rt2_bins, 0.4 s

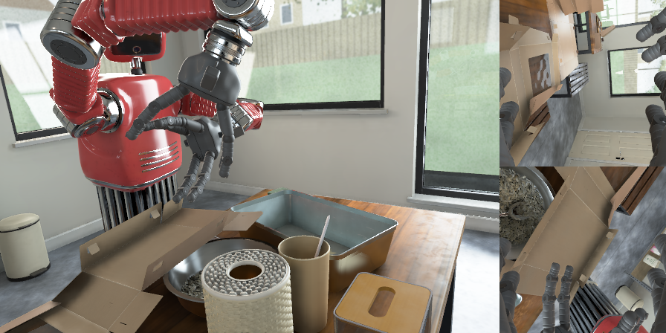R 533 -481 266, -47 -16 -87, -76 -42 49, 126, tips 18 -74 147, 18 74 147, -18 74 147, -18 -74 147. L 462 -420 228, -12 -97 -20, -19 -17 97, 126, tips 18 74 147, 18 -74 146, -18 -74 147, -18 74 147. Camera 842 -935 360, -38 89 -24, 92 38 -8

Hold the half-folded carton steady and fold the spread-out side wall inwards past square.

0 127 128 128 131 126 132 0 128 131 128 128 126 128 128 126 128 128 131 128 129 130 129 127 123 130 0 128 125 128 128 131 128 128 131 128 128 125 128
